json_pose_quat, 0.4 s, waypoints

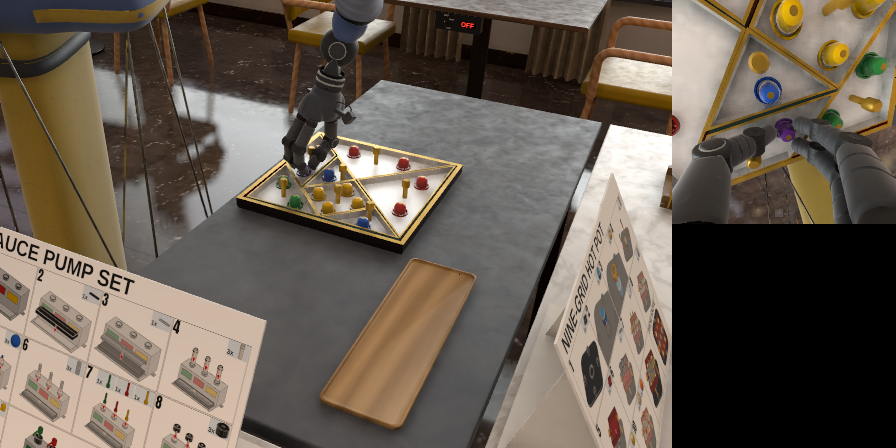R 476 -142 39, -24 -6 -97, -65 -73 21, 19, tips 0 -21 176, 15 20 178, -15 21 177. Base. Camera 590 -1496 737, -3 85 -53, 100 5 2
{"arm": {"position": [0.476, -0.142, 0.039], "rotation": [0.074, 0.923, -0.363, -0.102], "gripper": 0.019, "thumb": [0.000, -0.021, 0.176], "index": [0.015, 0.020, 0.178], "middle": [-0.015, 0.021, 0.177]}, "base": [0.000, 0.000, 0.000]}

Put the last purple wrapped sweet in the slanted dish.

{"arm": {"position": [0.476, -0.142, 0.052], "gripper": 0.022, "thumb": [0.000, -0.024, 0.177], "middle": [-0.015, 0.021, 0.178]}}
